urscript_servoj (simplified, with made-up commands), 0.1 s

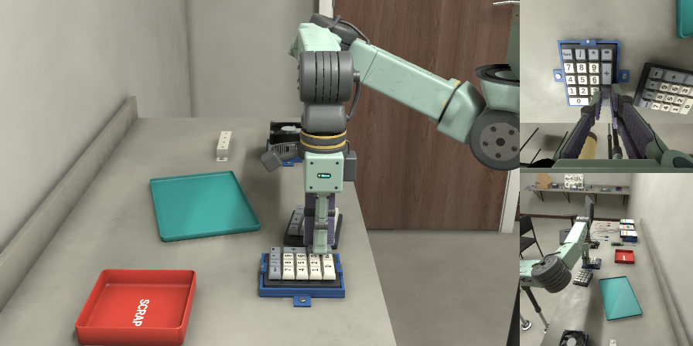R joints 21 110 -77 118 -67 92 91, 527 270 51, 0 0 -100, 15 -99 0, 15. Torso joints 573. Base. Camera 467 1071 498, 17 -91 -39, -98 -18 -1
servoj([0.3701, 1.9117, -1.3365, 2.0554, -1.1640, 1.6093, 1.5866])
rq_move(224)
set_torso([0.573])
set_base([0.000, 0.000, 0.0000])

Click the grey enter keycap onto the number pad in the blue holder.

rq_move(193)
set_base([0.000, 0.000, 0.0003])
